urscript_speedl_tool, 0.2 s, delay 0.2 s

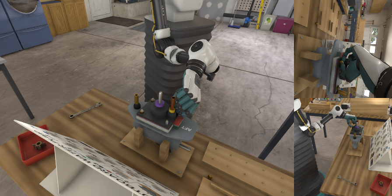R 92 363 409, -70 69 -18, 25 0 -97, 1, tips 17 35 105, 22 58 108, 7 43 70, -9 40 61, -21 39 55. Base. Camera 562, 1 61 79, 100 -1 0

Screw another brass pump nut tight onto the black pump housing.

speedl(in_tool([0.007, 0.013, 0.000, -0.65, -0.01, -0.66]), a=5)
rq_move(243)
set_thumb([-0.004, -0.028, 0.010])
set_index([-0.001, 0.032, 0.008])
set_middle([0.000, 0.000, 0.000])
set_ring([0.000, 0.000, 0.000])
set_little([-0.001, 0.000, 0.006])
set_base([0.000, 0.000, 0.00])
